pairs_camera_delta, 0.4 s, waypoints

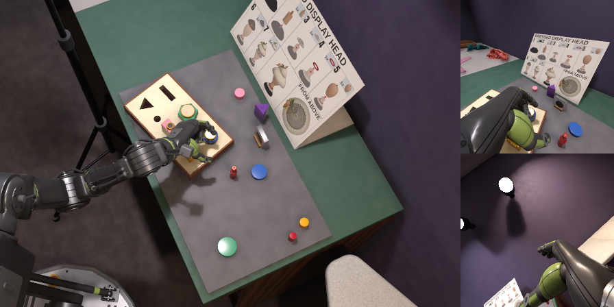R -148 426 984, 30 -87 39, 93 18 -33, 96, tips 15 -12 123, 21 106 124, 4 106 125, -13 107 122, -28 104 102. L -50 -21 1452, 60 33 73, -12 94 -32, 39, tips 15 -10 125, 15 -83 126, 7 -44 74, -10 -40 66, -21 -39 59. Base. Camera 1486, 3 -36 -93

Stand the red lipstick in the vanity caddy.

R: position x=+0 y=+0 z=+0 rotation rx=+0.0 ry=+0.1 rz=+0.0 | L: position x=+41 y=+32 z=+11 rotation rx=-1.3 ry=+2.9 rz=+19.6 thumb thumb_x=+0 thumb_y=+0 thumb_z=+0 index index_x=+0 index_y=+0 index_z=+0 middle middle_x=+0 middle_y=+1 middle_z=-1 ring ring_x=+0 ring_y=+0 ring_z=+0 little little_x=+0 little_y=+0 little_z=+0 | base forward=+0 left=+0 turn_left=+0.0
